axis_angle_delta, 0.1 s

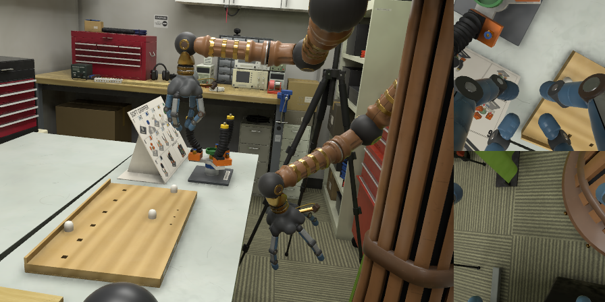R 361 17 620, 5 -52 -85, -13 84 -52, 195, tips 0 -110 179, 109 0 179, 0 109 179, -109 0 179. L 714 301 979, 1 -1 -100, -79 -61 0, 42, tips 0 31 179, 30 -1 179, 0 -31 179, -30 0 179. Base. Camera -601 907 1311, 82 -50 -28, -50 -86 7

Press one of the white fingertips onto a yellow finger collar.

right position: 0.0 0.0 0.0; index: 0.0 0.0 0.0; middle: 0.0 0.0 0.0; ring: 0.0 0.0 0.0
left position: -3.3 2.3 -3.7; rotation: 0.38 0.92 0.10 0.6; gripper: 4.2; thumb: 0.0 0.0 0.0; index: -0.1 0.0 0.0; middle: 0.0 0.1 0.0; ring: 0.0 0.0 0.0
base: 0.0 0.0 0.0
